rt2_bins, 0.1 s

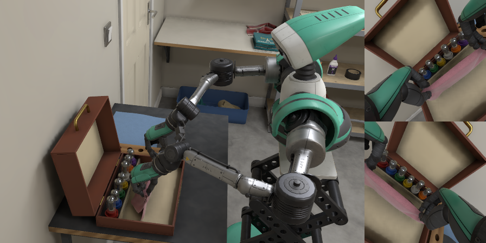R 516 176 106, 0 0 -100, 99 13 0, 0, tips 18 35 123, 23 50 125, 5 43 123, -10 43 56, -22 41 51. L 504 366 106, -1 -1 -100, -100 6 0, 0, tips 16 -36 124, 24 -48 125, 8 -48 126, -10 -43 56, -22 -42 51. Base. Camera 273 1226 931, 12 -84 -53, -98 -19 6

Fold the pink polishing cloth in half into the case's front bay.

0 136 129 139 128 128 128 255 128 128 128 128 128 128 128 128 128 128 128 128 128 128 128 135 128 140 128 128 128 255 128 128 128 128 128 128 128 128 128 128 128 128 128 128 128 128 128 128
